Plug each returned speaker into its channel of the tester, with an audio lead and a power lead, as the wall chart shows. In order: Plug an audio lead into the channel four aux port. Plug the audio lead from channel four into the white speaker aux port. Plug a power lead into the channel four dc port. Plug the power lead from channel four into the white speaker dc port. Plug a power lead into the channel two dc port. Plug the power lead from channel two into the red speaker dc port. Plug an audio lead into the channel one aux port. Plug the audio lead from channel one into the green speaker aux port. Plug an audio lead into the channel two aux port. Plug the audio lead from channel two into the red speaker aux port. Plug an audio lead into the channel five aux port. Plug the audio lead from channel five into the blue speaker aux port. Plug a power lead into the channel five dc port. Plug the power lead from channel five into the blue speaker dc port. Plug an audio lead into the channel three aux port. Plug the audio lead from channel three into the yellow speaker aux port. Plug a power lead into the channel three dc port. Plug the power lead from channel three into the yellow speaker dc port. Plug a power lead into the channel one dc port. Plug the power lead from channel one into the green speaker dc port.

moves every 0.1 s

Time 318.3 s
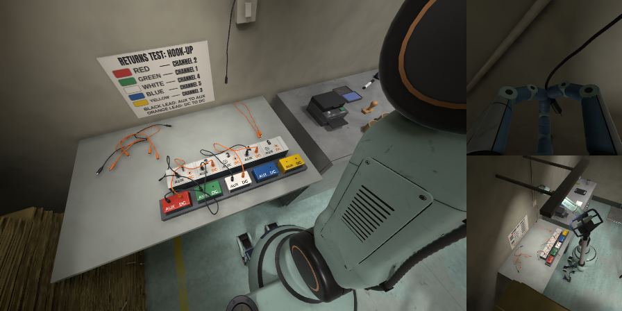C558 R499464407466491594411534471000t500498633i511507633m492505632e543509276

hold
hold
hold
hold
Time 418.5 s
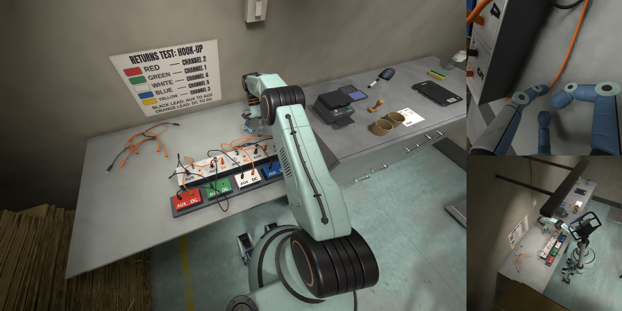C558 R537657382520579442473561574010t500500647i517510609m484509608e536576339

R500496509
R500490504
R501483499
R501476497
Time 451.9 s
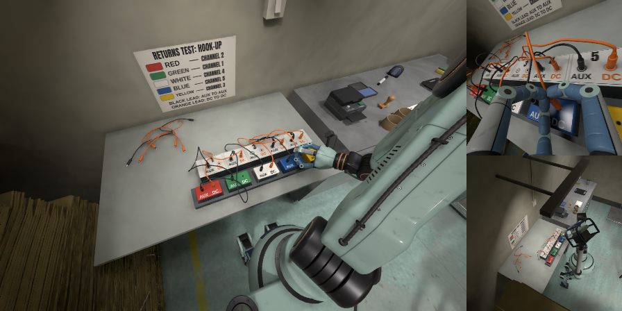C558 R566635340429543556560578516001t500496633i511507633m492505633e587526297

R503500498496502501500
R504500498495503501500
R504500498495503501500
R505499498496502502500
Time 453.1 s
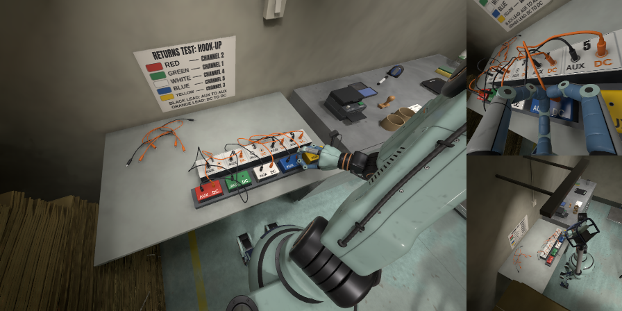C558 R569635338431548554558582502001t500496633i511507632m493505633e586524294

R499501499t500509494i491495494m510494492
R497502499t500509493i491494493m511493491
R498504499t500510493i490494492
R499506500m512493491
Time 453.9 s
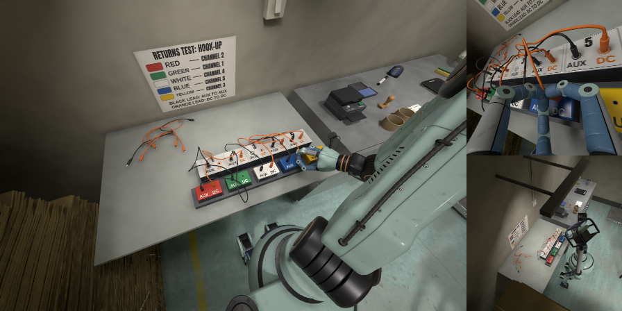C557 R569637338431547555558582503000t500494633i511504632m494502632e587525295

Rt500514490i486494489m514493487
Rt500515490m515493487
Ri485495488m515493486
Rt500516489i484494488m516493485
Rt500517489
R501504501t500517488i483494487m517492484
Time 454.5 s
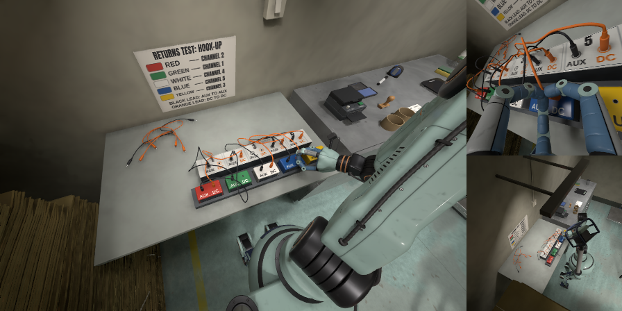C557 R569637337431548555558581502000t500494633i511503631m494502632e588525296

R502502501
R502502500t500518488i482493486m518491483
R502503500t500518487i482493485m519491482
R501505500t500518486i481492484m519490481
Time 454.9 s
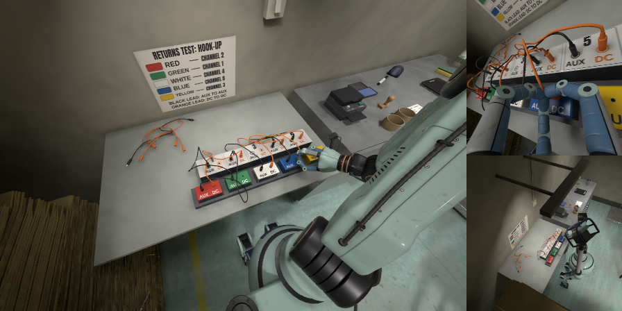C558 R569637337431548554558582502000t500495633i511503631m494503632e587525295

R501507500t500519486m520490481
R501508501i480492483m520489480
R501509501t500520485i480492482m521489479
Ri479492482
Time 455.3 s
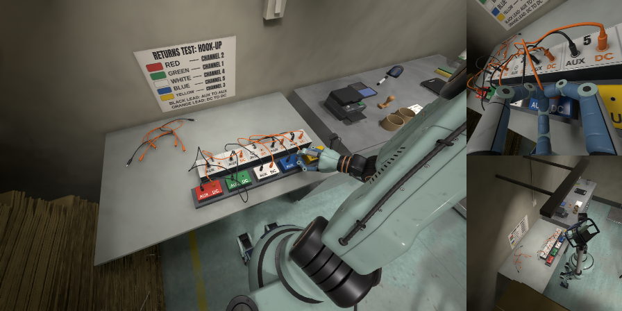C557 R569637337431547555558582503000t500494632i511502631m494502632e588526296

Rt500521484i479492481m522489478
Ri478491481m522489477
R500508502t500522483i478491480m523488476
Rt500521483
R500504502t500512490i485495487m514493485
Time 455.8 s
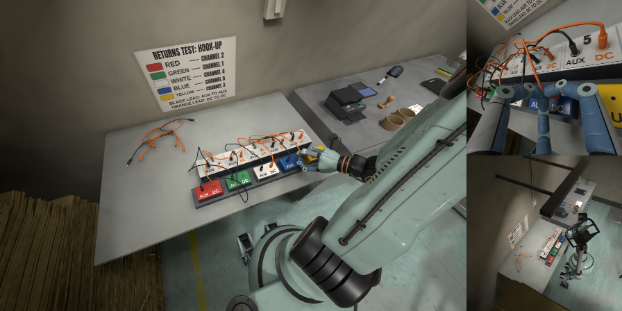C557 R569638337431547555558582502000t500494632i511502631m494502632e588526295

R501501502t500493499i501504497m497503496
R500501502t500480502i512510502m484511501
Rt500478503i515512503m481513502
Rt500477503i514512503m482512503
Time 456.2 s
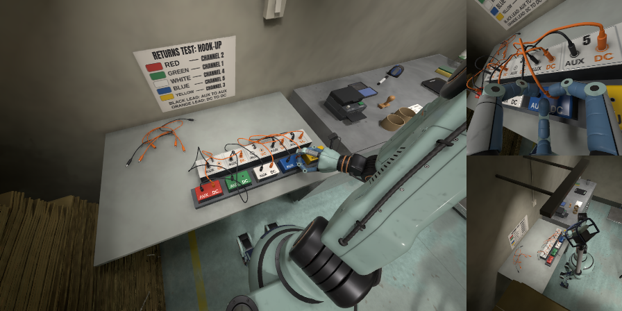C558 R569638337431548554558581502025t500479633i519509631m483510632e588525295

Rt500492500i506506501m492505501
Rt500499499i501502500m498501500
Ri499499500
Rt500502499i499499500
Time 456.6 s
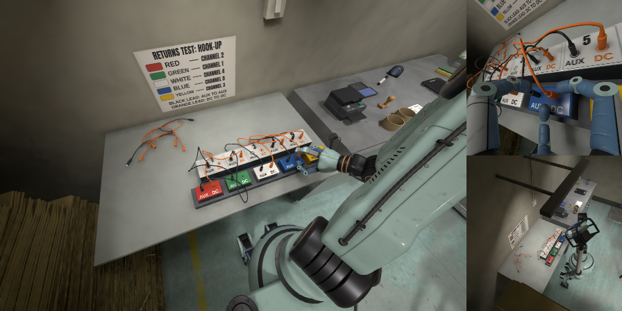C558 R569638337431548554558582502041t500471633i525514632m475514632e588525295

hold
R501499500
R501496501499501500500
R501494502
R501493503
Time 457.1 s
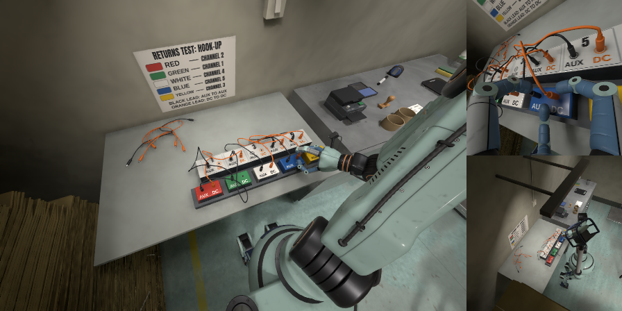C558 R570636337431548554558582501041t500472633i525514632m475514632e586524294

R502493503
R502494502
R501496501
hold
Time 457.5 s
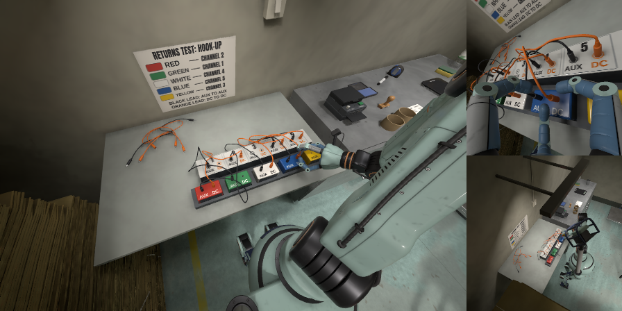C558 R570634338431548554558582501041t500472633i525514632m475514632e585523293

hold
hold
Rt500505500i496498500m504498500
hold
Ri496498500m504498500
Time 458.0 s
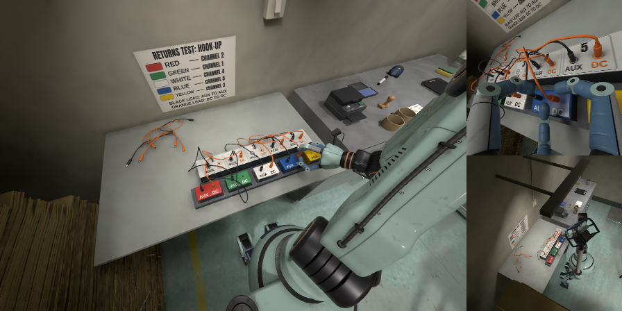C558 R570633338431548554558582501035t500475633i522513632m478513632e585523293

Rt500503500i496497500m504497500
Rt500503500i496497500m504497500
Rt500503500i496498500m504497500
Rt500503500i496498500m504498500
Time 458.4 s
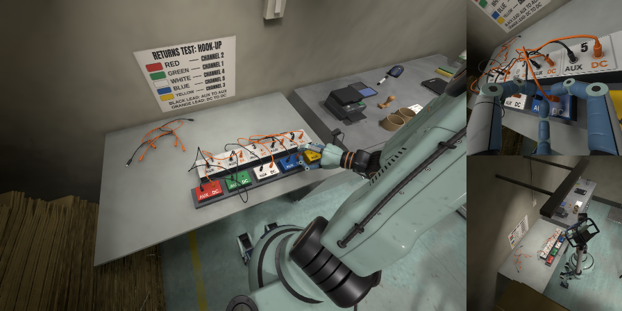C558 R570633338431548554558582501024t500479633i517510632m483510632e585523293

Rt500503500i496498500m504498500
Rt500504500i496498500m504498500
Rt500504500i496498500m504498500
Rt500504500i496498500m504498500
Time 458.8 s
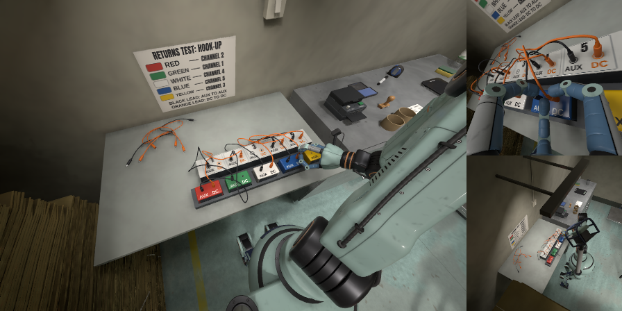C558 R570633338431548554558582501015t500484633i513508633m487507633e585523293

Rt500504500i496497500m504498500
Rt500505500i496497500m504497500
Rt500505500i496497500m504497500
Rt500505500i495498500m504497500
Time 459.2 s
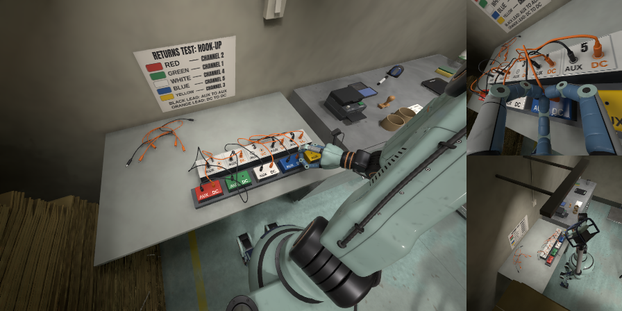C558 R570633338431548554558582501004t500489633i508505633m491505633e585523293

Rt500505500i495498500m505498500
Rt500505500i495498500m505498500
R500500500499500500500t500506499i495497499m505497499
Rt500502498i494496498m506497498
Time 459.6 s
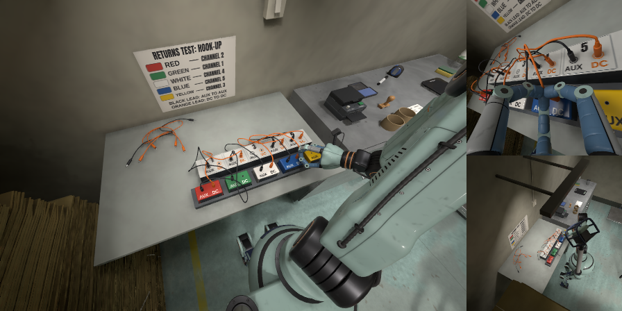C558 R570633338431549554558582500000t500492635i506504635m494503634e585522293

Rt500503498i497499498m505498498
Rt500511492i487493489m512494490
Rt500520484i478488477m521489478
Rt500524478i472484467m526486468
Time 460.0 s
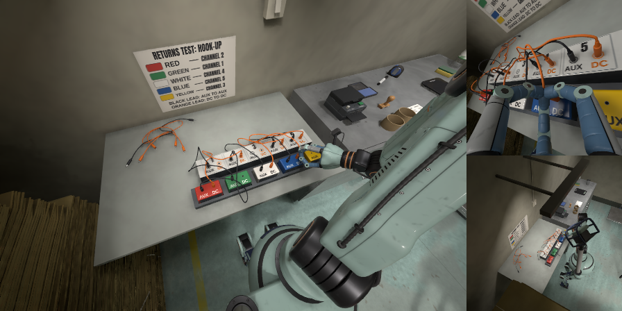C558 R570633338431549554558582500000t500493634i506504634m496502634e584522293

hold
hold
hold
hold
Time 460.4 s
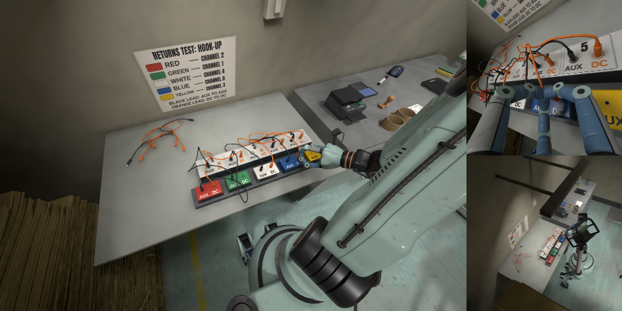C558 R570633338431549554558582500000t500494633i505502633m495503633e584522293

Rm526485469
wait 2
Rt500514489i481490483m518490483
Rt500515488i481490482m518489482
Rt500514489i482491484m517491484
Rt500511491i486492487m514492487
Rt500508493i489494490m510494490
Rt500506495i492495493m507495493
Rt500504496i495496495m505496495
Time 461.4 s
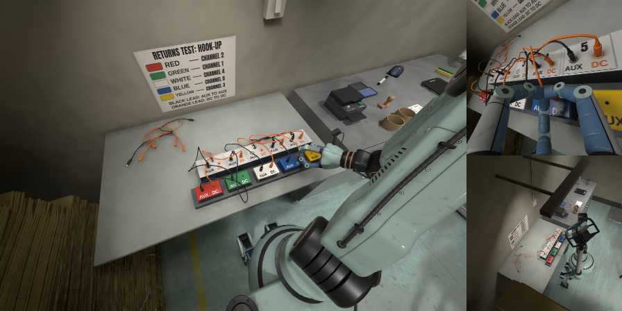C558 R570633338431549554558582500000t500493634i506503633m495503633e584522293

R500500501t500502497i498498497m502498497
R500501501t500502497
R500503501
R500505501
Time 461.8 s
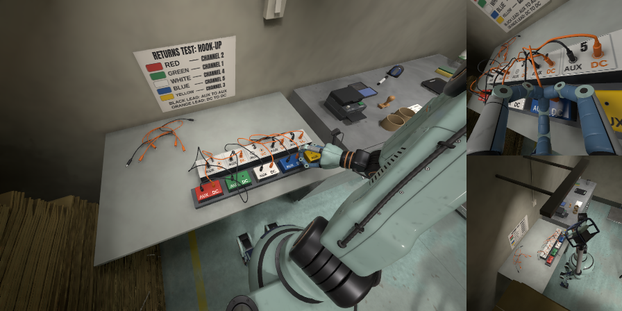C558 R570634338431549554558582500000t500492633i507503633m494503632e585523293

R500506500t500506496i493496495m506496495
R500505500t500514490i483490485m516491486
R500505500t500521482i475486473m524486474
Rt500522481i474485470m526486471
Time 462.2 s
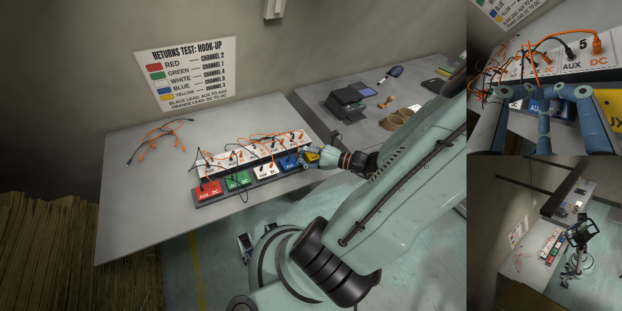C558 R570636339431549554558582500000t500494632i505503632m495503632e586524294

R500502500t500521482i475485472m525485472
Ri474485471m526485472
hold
Rt500521482
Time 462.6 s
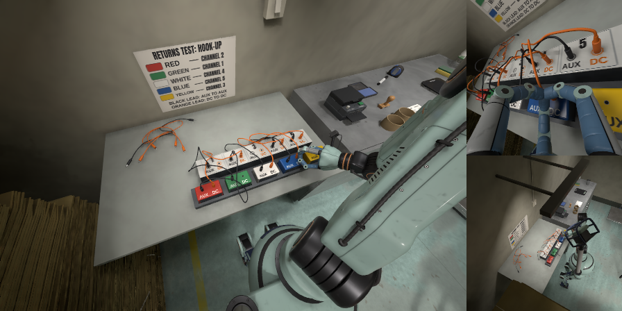C558 R570637339431549554558582500000t500494632i505503632m495503632e587525295

Ri473485471
R500502501
R500503501t500519482i475486472m525486472
Rt500516486i479489478m521488478
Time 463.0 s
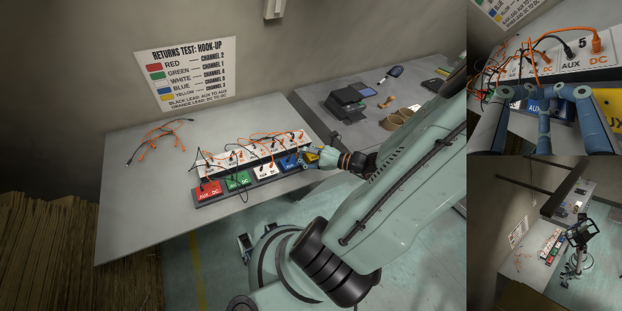C558 R570637339431549554558582500000t500494633i505503633m495503632e587525295

Rt500512489i483491484m517491484
Rt500512490i484492485m516491485
Rt500516486i479489479m521488479
Rt500517485i478488477m522488477
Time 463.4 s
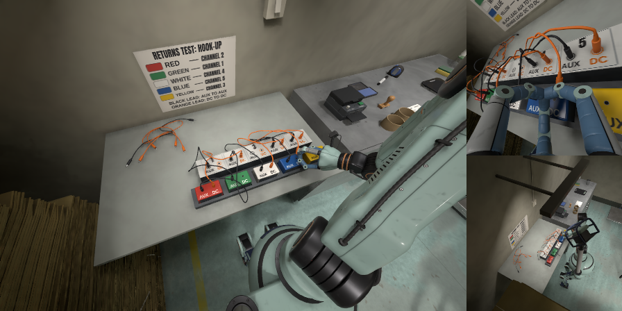C558 R570637339431549554558582500000t500494633i505503633m495503632e587525295

Rt500520482i475486472m525486472
R500502500t500521481i474485470m526485470
hold
R500502500t500521481
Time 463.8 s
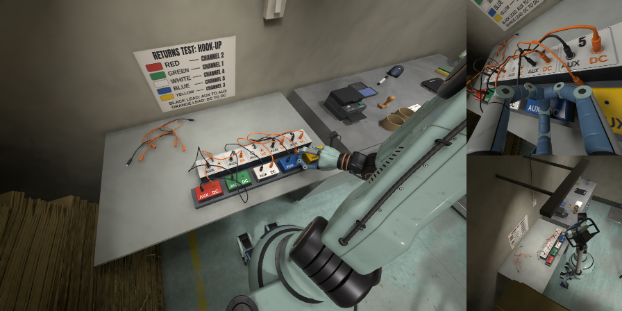C558 R570638339431549554558582500000t500494633i505503633m495503632e587526296

hold
Rt500518484i476487475m524487475
Rt500514488i480490481m520489481
Rt500512490i483491484m517491484
Rt500500495i495499492m505498492
Rt500484500i512509499m488508499
Rt500477501i521514501m479513501
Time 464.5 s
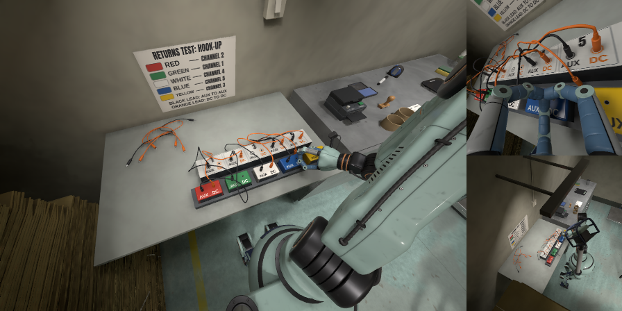C558 R570638339431549554558582500001t500491631i507504630m494504630e588526296

Rt500478502
Rt500488501i513507502
Rt500496500i505502500m495503500
Rt500500499i501500500m499500500
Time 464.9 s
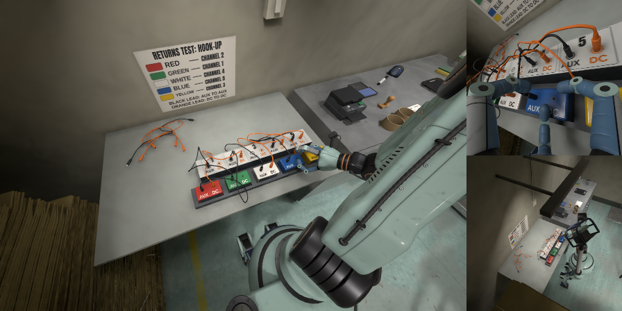C558 R570638339431549554558582500045t500469633i526516633m474516633e588526296

Rt500501500
Ri499499500
Rt500501500
Rt500501500
Rm501499500
Rt500501500i499499500
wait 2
R504495497
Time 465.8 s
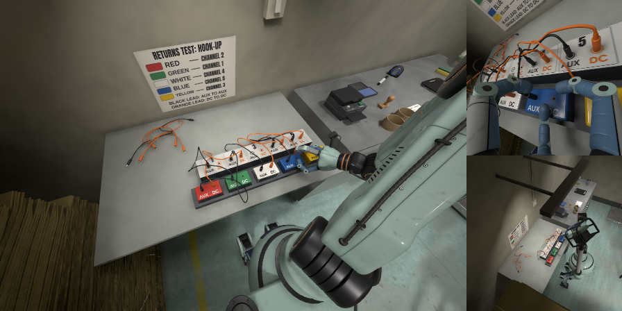C558 R571638339431549554558582500040t500472633i524514633m476514633e588526296

R508488494
R510481492
R511476491
R509473493501499497500
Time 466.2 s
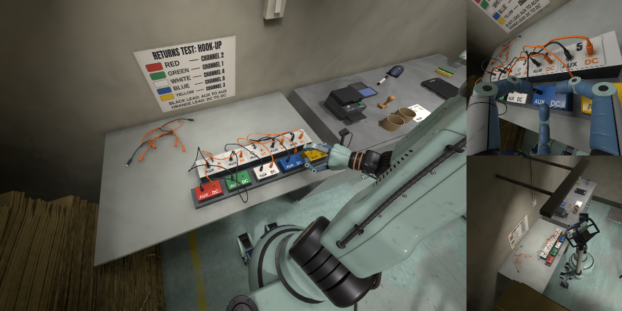C558 R574631335432549554558582500040t500472633i524514633m476514633e585521289

R507473497503497494500
R504477499504496490500
R502481500505495486500
R500482501506494484500
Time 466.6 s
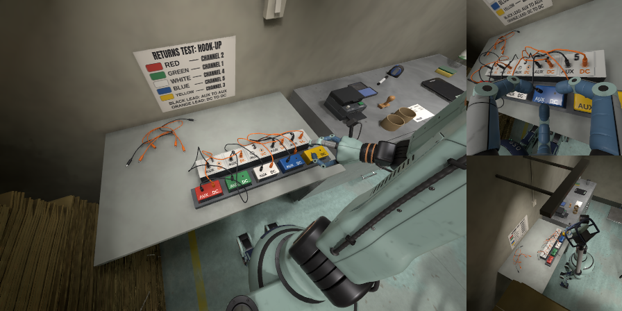C558 R577620334438557553571570509040t500472633i524514633m476514633e574513281

R499483501506493484500
R498484502506493485500
R498484503506493485500
R498484505506493485500
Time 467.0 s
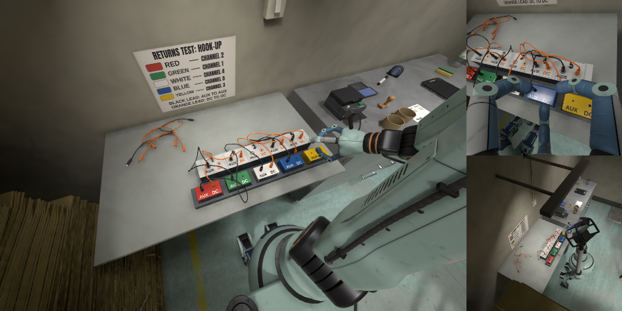C558 R576613335446566553584550523040t500472633i524514633m476514633e561509273

R497484506506492485500
R496485507505492486500
R495486509505491486500
R495487511506490487500
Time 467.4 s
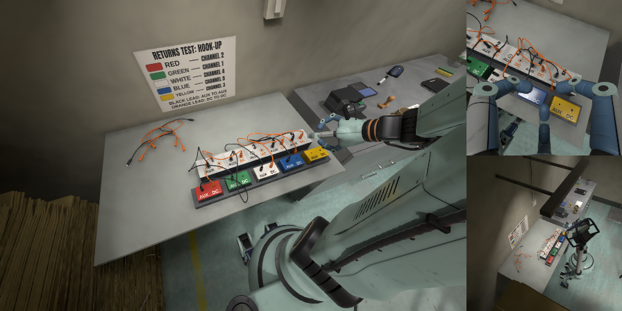C558 R575607339455573552588529537040t500472633i524514633m476514633e552507266

R494489513506490487500
R493494515505489487500
R492498518504487488500
R492505519502487489500
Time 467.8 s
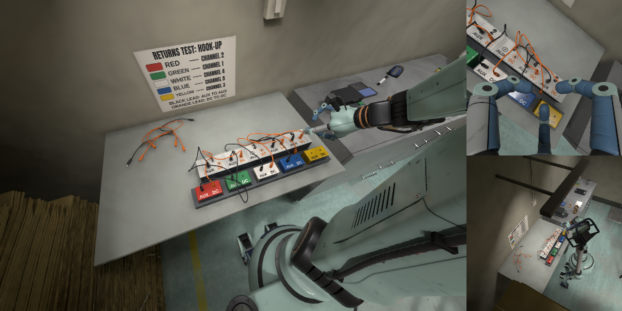C558 R572605346460577549584509554040t500472633i524514633m476514633e549506263

R492512519501487489500
R492519516501487488500
R494523513500487488500
R495526509499487489500
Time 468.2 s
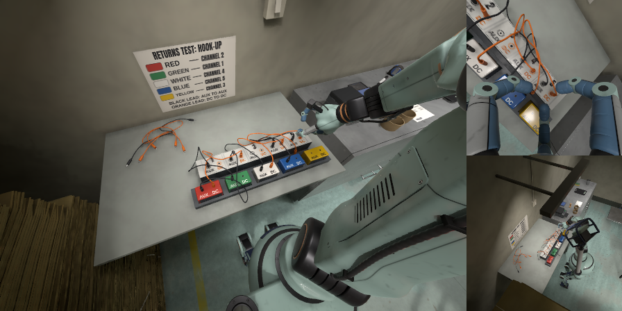C558 R569614352465584541572496569040t500472633i524514633m476514633e552507269

R497527506499488490500
R498524504499490491500
R498521503499492492500
R499520502499495495500
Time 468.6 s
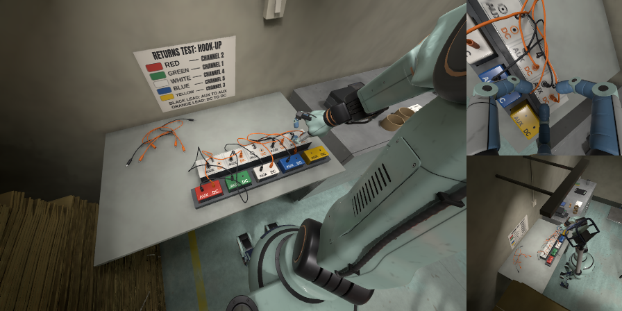C558 R568624354470589535560489579040t500472633i524514633m476514633e555509277

R499518501
R500511501
hold
hold
